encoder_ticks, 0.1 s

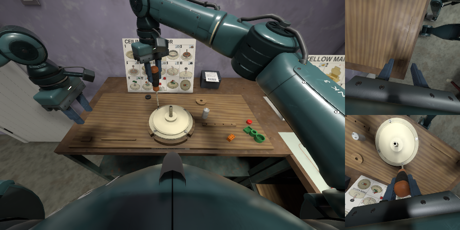R joints 101 -6 -82 52 95 -102 -161, 514 69 228, 0 0 -100, -65 76 1, 29. L joints 131 69 -123 121 105 -88 -42, 371 301 173, 1 -1 -100, -100 0 -1, 46. Torso joints 385. Base. Head 0 48. Camera 108 0 461, 67 0 -74, 0 -100 0
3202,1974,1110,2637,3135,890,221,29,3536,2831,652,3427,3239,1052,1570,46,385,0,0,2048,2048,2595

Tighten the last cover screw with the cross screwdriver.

3201,1973,1111,2633,3135,889,187,1,3536,2831,652,3427,3239,1052,1570,46,385,0,0,2048,2047,2594
